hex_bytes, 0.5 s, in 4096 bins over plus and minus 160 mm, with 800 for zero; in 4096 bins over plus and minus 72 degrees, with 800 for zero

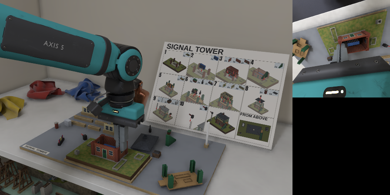R -59 387 647, 0 100 0, -90 0 45, 2. Camera 450, 1 36 93, 100 -2 0

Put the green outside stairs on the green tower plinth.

7FA8027BA80C805800E00
